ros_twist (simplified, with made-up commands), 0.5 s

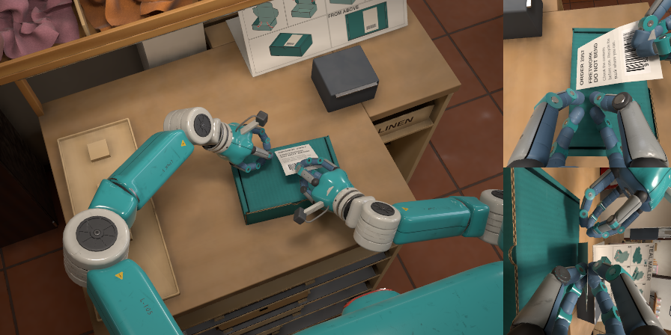R 464 -19 131, 87 27 -41, 47 -70 54, 0, tips 0 -6 124, 7 0 123, 0 7 123, -7 0 122. L 535 41 108, -6 -64 -77, -75 -48 45, 14, tips 0 14 123, 14 0 123, 0 -14 123, -14 0 123. Base. Camera -1 225 1168, 43 -13 -89, -33 -94 -2

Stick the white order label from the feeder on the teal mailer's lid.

right_twist: {linear: {x: -0.017, y: 0.003, z: -0.038}, angular: {x: 0.00, y: 0.00, z: 0.02}}
right_gripper: {position: 0.000}
right_thumb: {thumb_x: 0.000, thumb_y: 0.000, thumb_z: 0.000}
right_index: {index_x: -0.001, index_y: 0.000, index_z: 0.002}
right_middle: {middle_x: 0.000, middle_y: 0.000, middle_z: 0.002}
right_ring: {ring_x: 0.000, ring_y: 0.000, ring_z: 0.000}
left_twist: {linear: {x: -0.002, y: -0.035, z: 0.002}, angular: {x: 0.00, y: 0.00, z: 0.00}}
left_gripper: {position: 0.014}
left_thumb: {thumb_x: 0.000, thumb_y: 0.000, thumb_z: 0.000}
left_index: {index_x: 0.000, index_y: 0.000, index_z: 0.000}
left_middle: {middle_x: 0.000, middle_y: 0.000, middle_z: 0.000}
left_ring: {ring_x: 0.000, ring_y: 0.000, ring_z: 0.000}
cmd_vel: {linear: {x: 0.000, y: 0.000}, angular: {z: 0.000}}
